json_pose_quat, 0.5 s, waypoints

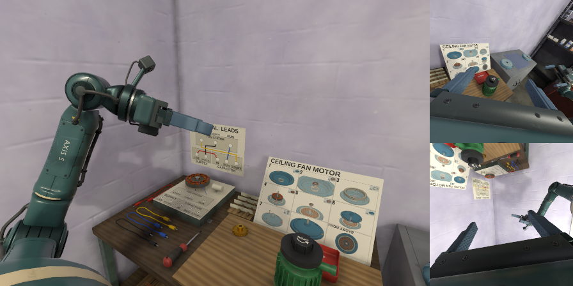R 374 -36 421, 29 93 -21, -95 25 -18, 110. L 385 362 519, 74 -58 -33, -58 -81 13, 110. Base. Head 42 18. Camera 98 62 612, 71 64 -30, 67 -74 0
{"right": {"position": [0.374, -0.036, 0.421], "rotation": [0.539, -0.518, 0.580, 0.324], "gripper": 0.110}, "left": {"position": [0.385, 0.362, 0.519], "rotation": [0.224, 0.788, -0.215, 0.532], "gripper": 0.110}, "base": [0.000, 0.000, 0.000], "head": [0.737, 0.307]}

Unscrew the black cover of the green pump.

{"right": {"position": [0.374, -0.035, 0.421]}, "left": {"position": [0.386, 0.363, 0.518], "rotation": [0.225, 0.787, -0.215, 0.532]}, "base": [0.102, 0.071, 0.098]}
